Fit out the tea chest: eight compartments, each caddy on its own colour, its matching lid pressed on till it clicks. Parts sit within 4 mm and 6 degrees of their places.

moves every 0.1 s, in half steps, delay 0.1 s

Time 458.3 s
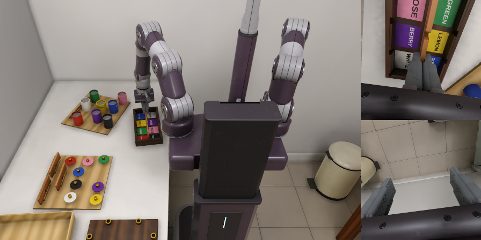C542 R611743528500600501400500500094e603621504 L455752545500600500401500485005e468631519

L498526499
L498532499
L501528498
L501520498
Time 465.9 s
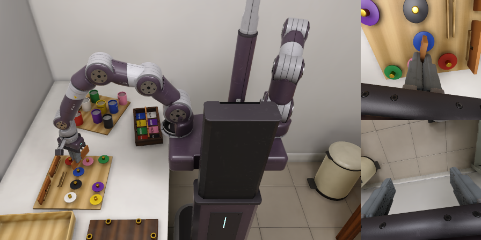C542 R611743528500600501400500500094e603621504 L390746461499600500408499539005e433633463

L585496574501538498500
L585496574501538498500
L585496574501538498500
L583496573501538498500
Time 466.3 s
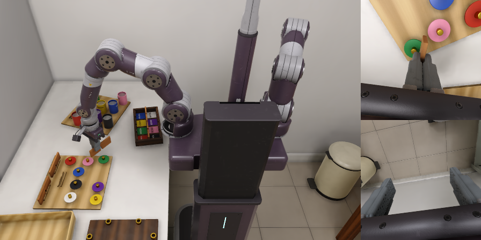C542 R611743528500600501400500500094e603621504 L410745479499600499425500566005e443625475

L583498573501538498500
L585498574501538498500
L583500576501538498500
L585502574501538498500
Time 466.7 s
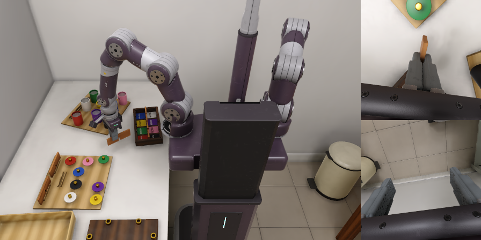C542 R611743528500600501400500500094e603621504 L425745493499600499443500582005e449623484

L583504573501538498500
L581506572502538497500
L574506565502534497500
L561504555501528498500
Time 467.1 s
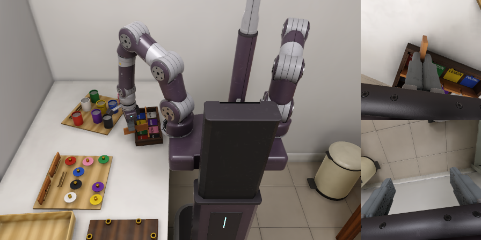C542 R611743528500600501400500500094e603621504 L443746508499600499469501595005e458622496

L546504539501520498500
L532502525501514498500
L516502512
L505500503
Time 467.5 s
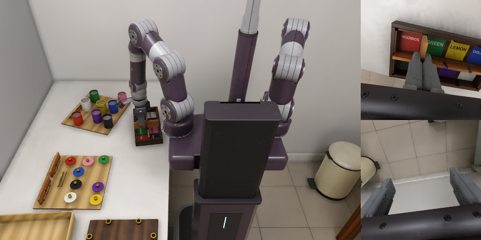C542 R611743528500600501400500500094e603621504 L453747518500600499485501599005e465623503

hold
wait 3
L500498497
hold
hold
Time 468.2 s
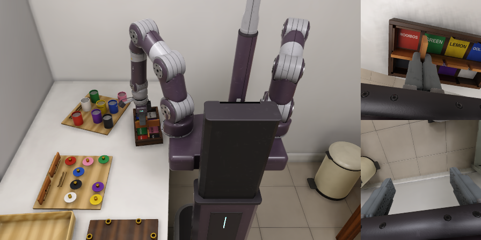C542 R611743528500600501400500500094e603621504 L453747518500600499485501599005e465623503

hold
L501514498
L502530497
L501532498503502500500
L501528498
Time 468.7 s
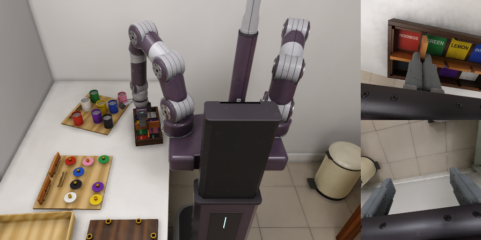C542 R611743528500600501400500500094e603621504 L454750518500600499485501599005e463625505

L500528497
L501532498
L501530498
Re502500501 L501524498e498524506
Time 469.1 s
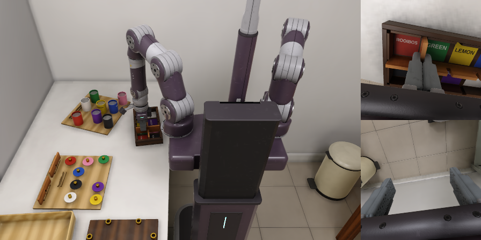C542 R611743528500600501400500500094e603621504 L454758518500600500486500599005e460633509

Le500510500
L501502498500500500500
hold
hold
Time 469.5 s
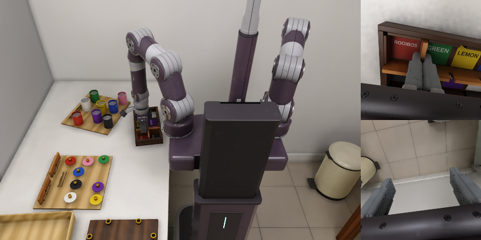C542 R611743528500600501400500500094e603621505 L454760518500600501486499599005e460634509

L500502500498500499512
Le502504497
Re502500501 L498496499e506500492
L500478497
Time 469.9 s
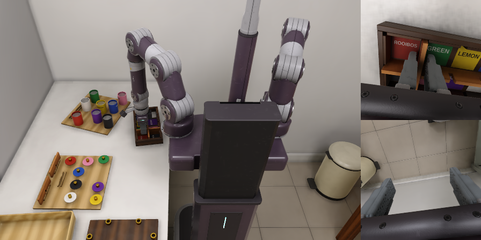C542 R611743528500600501400500500094e603620505 L454761518500600500486500599017e460634509

L497462493500496500500
L478456475500486503500
L453458452500476503504
L434468434499470502500
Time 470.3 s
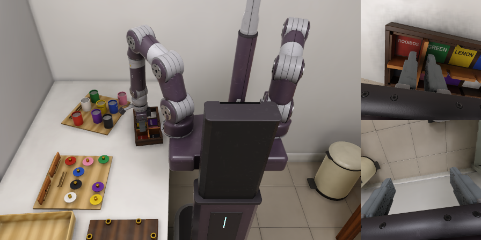C542 R611743528500600501400500500094e603620505 L450753514499600500479500598018e460627501

L424480424499468502500
L417488420500466503500
L417490417500464503504
L417492417499464504500
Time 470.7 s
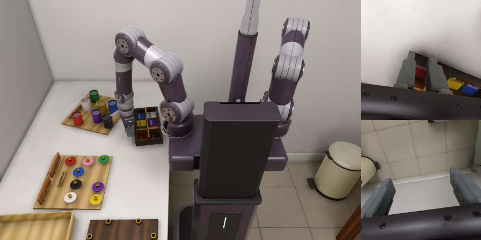C542 R611743528500600501400500501094e603620505 L436749501498600501459499591021e453625491

L417492417499466504500
L417492417499466504500
L417492417499464504504
L417492417499464504500
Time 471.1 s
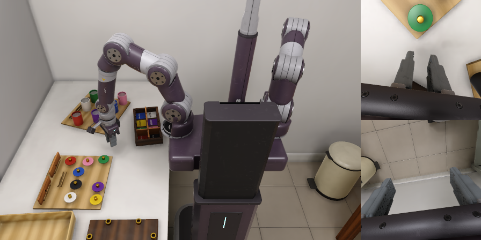C542 R611743528500600501400500500094e603620505 L416748482496600501435497576029e443626474

L418492418500464503500
L418492418500464503500
L417492417499466504504
L417494417499466504500
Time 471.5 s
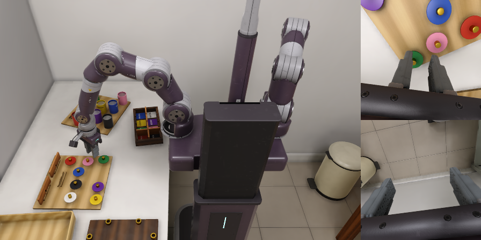C542 R611743528500600501400500500094e603620505 L398746464494600501417495556033e437630463

L417496417500464503500
L418498418500464503500
L418500418501466506504
L417504420501466506500
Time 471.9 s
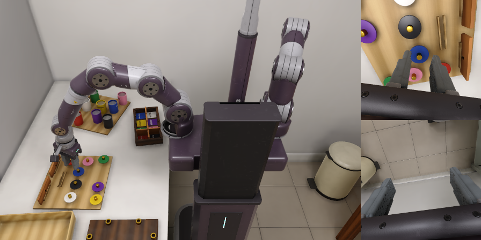C542 R611743528500600501400500500094e603620505 L380745447493600501406493533037e430638453

L417506420502464504500
L427506427500468503500
L437504436500472503500
L453504455500480503500
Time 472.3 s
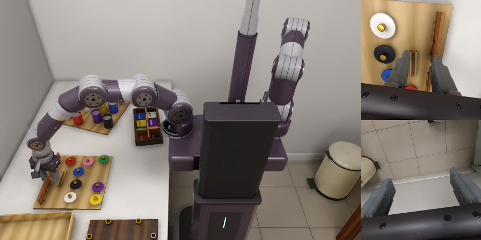C542 R611743528500600501400500500094e603620505 L364746431491600500401491510037e424652445

L471502472499488504503
L488500486499494504500
L498500496
hold
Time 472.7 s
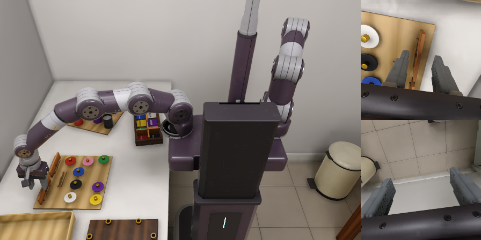C542 R611743528500600501400500500094e603620505 L358747426490599500401490502040e422657443

L502498501500500500500
hold
L500498500
hold
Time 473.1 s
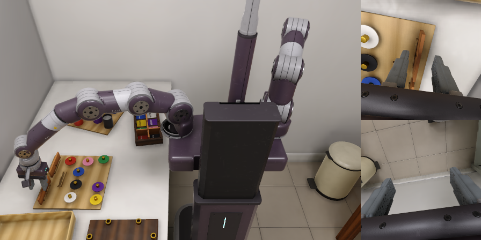C542 R611743528500600501400500500094e603620505 L358747426490599500401490502040e422657443

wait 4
L503498502
hold
hold
hold
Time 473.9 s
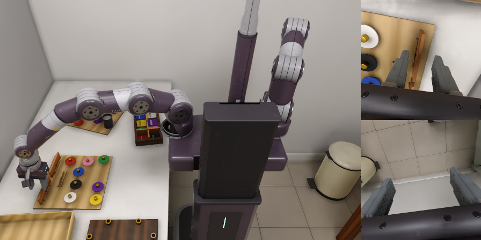C542 R611743528500600501400500500094e603620505 L358747426490599500401490502040e422657443

L499512502500500500485
L499528502500500500477
L499542502
L499546502
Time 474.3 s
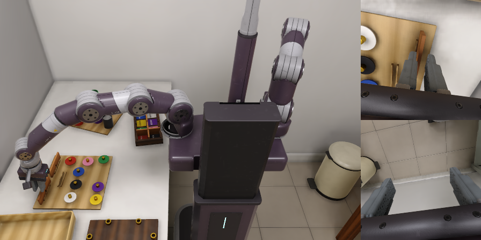C542 R611743528500600501400500500094e603620505 L358751426490599500401490502017e422660443

L500540500
L502526501500500500495
L504512501
L507502500
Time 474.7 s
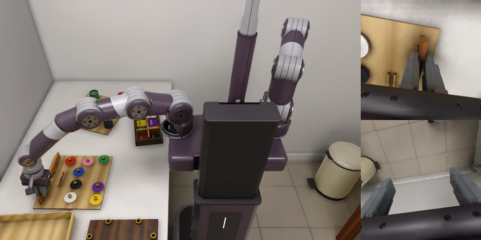C542 R611743528500600501400500500094e603620505 L358759426490600500400490502012e420667443

hold
hold
hold
L502498501500500500488
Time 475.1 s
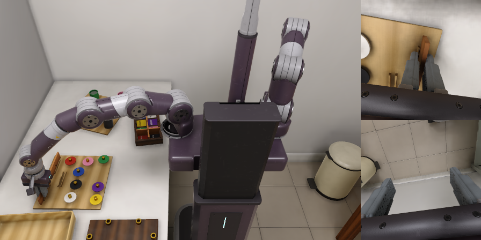C542 R611743528500600501400500500094e603620505 L358759426490600500401490502012e421666443

hold
hold
hold
L503488500
L502470501499502502500
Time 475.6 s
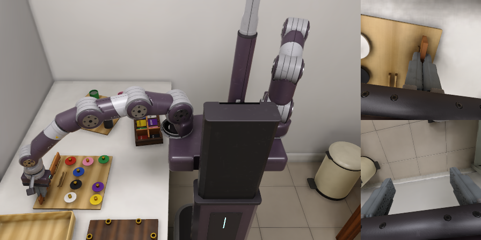C542 R611743528500600501400500500094e603620505 L358759426490600500401490502005e421665443

L512454511500510500500
L527442531498518499500
L548446553497526498500
L565460575498530496500
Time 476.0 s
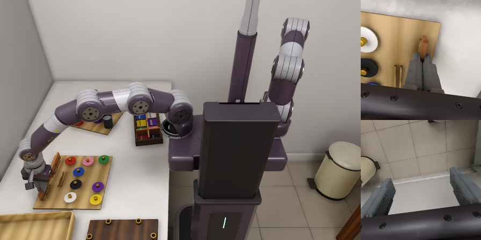C542 R611743528500600501400500500094e603620505 L362750430489599500401490511005e424651447

L573480583498530496500
L575490587498532496500
L577496589498532496500
L579496590501532496500
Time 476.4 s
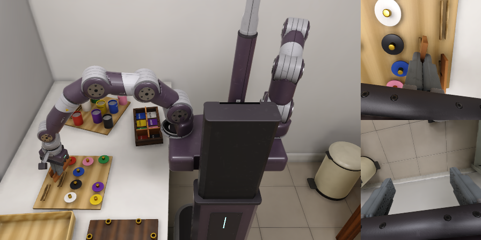C542 R611743528500600501400500500094e603620505 L377746448491600499406492533005e431638456

L580496588501532496500
L577496586498532496500
L577496586498532496500
L577498589500532497500
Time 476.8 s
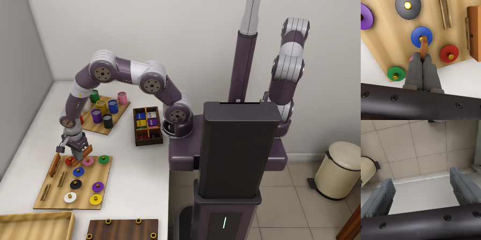C542 R611743528500600501400500500094e603620505 L393745466493600499416495554005e437630467

L578498587501532496500
L578498587501532496500
L577496589500532497500
L575498587500532497500
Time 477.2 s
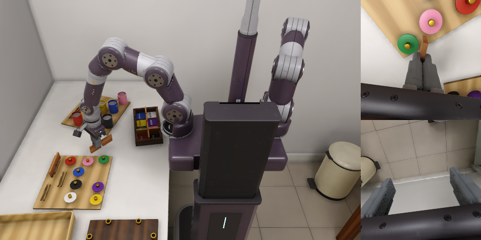C542 R611743528500600501400500500094e603620505 L409745485495600499431497572005e445626479

L577498586501532496500
L578500587501532496500
L577502586501532496500
L575502587501532496500
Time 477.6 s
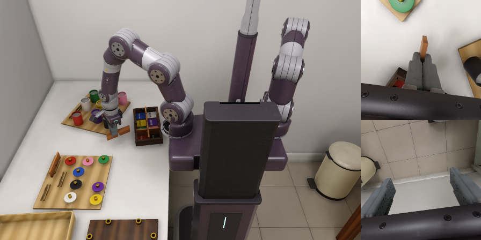C542 R611743528500600501400500500094e603620505 L425745503496600499450499586005e453624491

L575504587502532497500
L575504585502532497500
L573506581501530496500
L564506572501526496500
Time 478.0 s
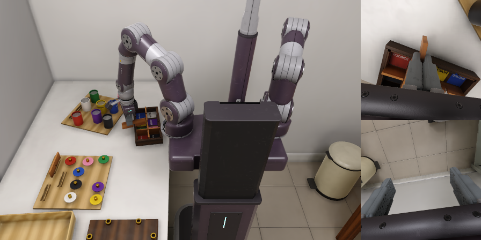C542 R611743528500600501400500500094e603620505 L441746521498600499471500596005e462625503

L550504557502522497500
L536502540502514497500
L520500524501508498500
hold
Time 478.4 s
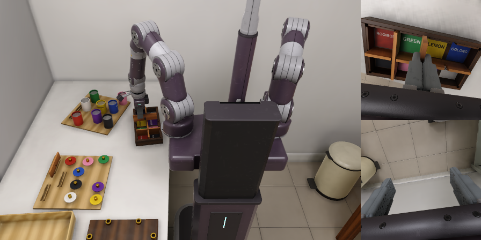C542 R611743528500600501400500500094e603620505 L450747531500600499484500599005e466626508

L502500501
hold
hold
hold
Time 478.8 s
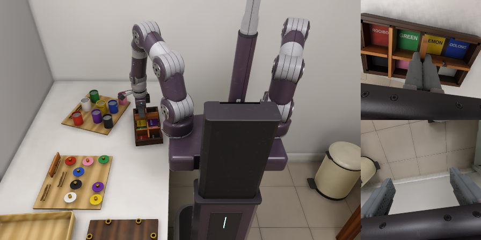C542 R611743528500600501400500500094e603620505 L451747533500600500485500599005e466627509

hold
L501498496
hold
L500498497
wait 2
L502514497
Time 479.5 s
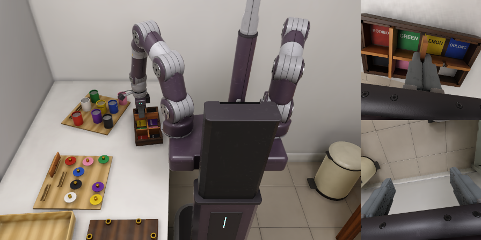C542 R611743528500600501400500500094e603620505 L451747533500600500485500599005e466627509

L504528498
L503532500
L501528498
L501528498
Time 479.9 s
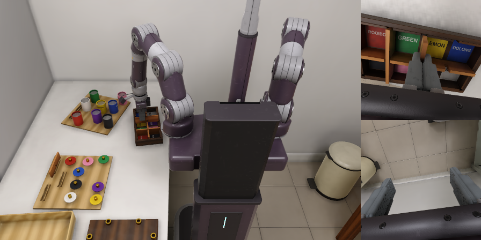C542 R611743528500600501400500500094e603620505 L452754533500600499485501599005e464631512

L501530498
L501528498
L501524498
L501512498
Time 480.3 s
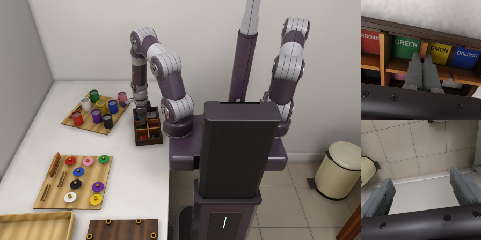C542 R611743528500600501400500500094e603620505 L452760533500600500485500599005e463636515

hold
L500506497
hold
hold
L500504497
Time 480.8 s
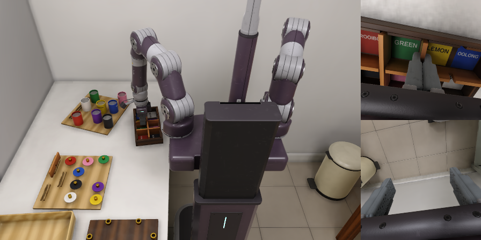C542 R611743528500600501400500500094e603620505 L452760533500600500485500599005e463636515

L498502499500502500512
hold
L500500500
hold
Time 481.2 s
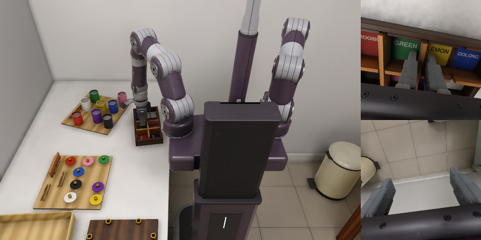C542 R611743528500600501400500500094e603620505 L452761533500600500486500599017e463637515

L501494498
L500480497
L496464495500496500500
L476454478500486500503
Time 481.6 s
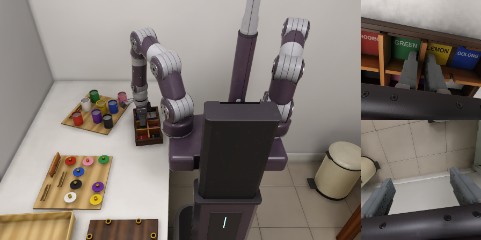C542 R611743528500600501400500500094e603620505 L452759533500600500486500599017e463635514

L451456458502474501504
L429468440500466503500
L418480432499464504500
L413486429499462504500
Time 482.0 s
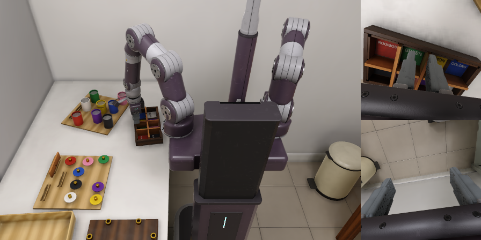C542 R611743528500600501400500500094e603620505 L442750525499600501469499595021e459628505

L411490428500460503505
L413492426500462503500
L410490427499462504500
L413490426499462504500
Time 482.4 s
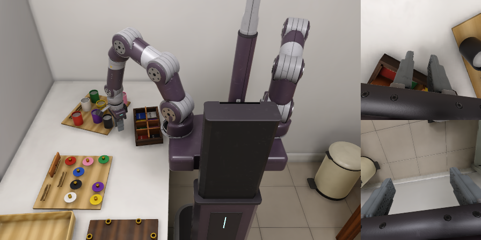C542 R611743528500600501400500501094e603620505 L421748508497600501441497581026e447628491

L413492426499462504504
L410492427499460504500
L411492428499462504500
L411494428501462506500
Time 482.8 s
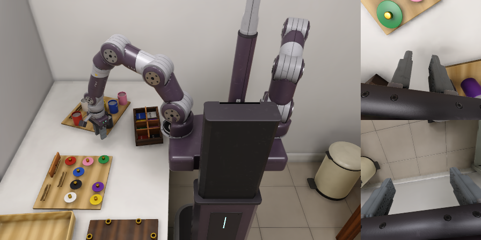C542 R611743528500600501400500500094e603620505 L402746493495600501421496561030e439631480

L413496426502460504505
L411496425502460504500
L411498428502462504500
L411502428501462506500
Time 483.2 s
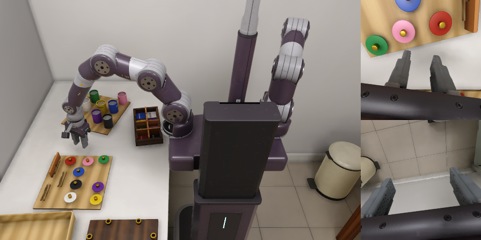C542 R611743528500600501400500500094e603620505 L385745480493600501408493539035e433635473

L415504430501462506504
L421504435502466504500
L433504443500470503500
L453504459500478503500
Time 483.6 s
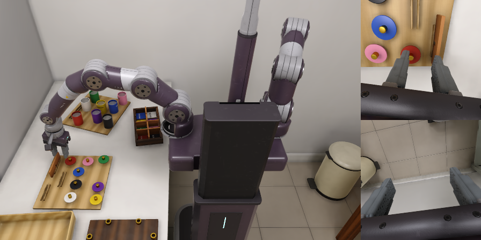C542 R611743528500600501400500500094e603620505 L365746464491600501401491511039e424647463

L468502475500486503500
L485500487500492503500
hold
hold
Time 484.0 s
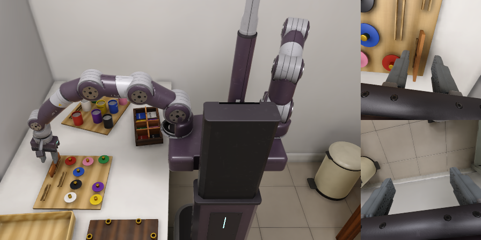C542 R611743528500600501400500500094e603620505 L359747459490600500401490502039e422651461

L502500501
L502502501500500500486
L500514503
L499528502499502502492
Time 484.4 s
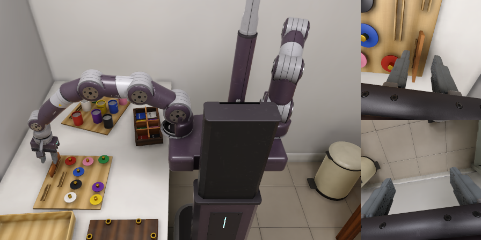C542 R611743528500600501400500500094e603620505 L359747459490599500401490501025e422652462

L499542502
L499548502
L499538502
L502528501500500500495
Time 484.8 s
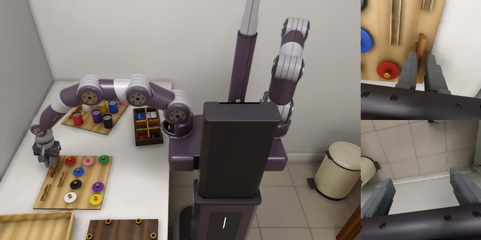C542 R611743528500600501400500500094e603620505 L358757460490599500401490502018e420659462

L506512499
L508502499
hold
hold
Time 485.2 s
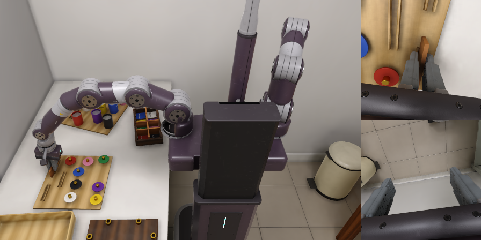C542 R611743528500600501400500500094e603620505 L359760460490599500401490502013e419660462

hold
L500498500500500500487
hold
hold
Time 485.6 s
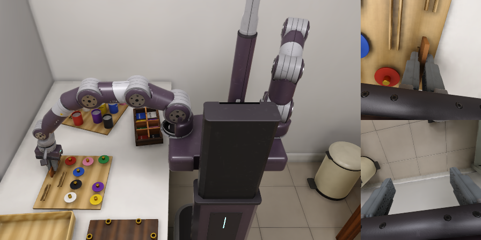C542 R611743528500600501400500500094e603620505 L359760460490599500401490502005e419660462

hold
L503488500
L503470500500502500500
L512454511500510500500
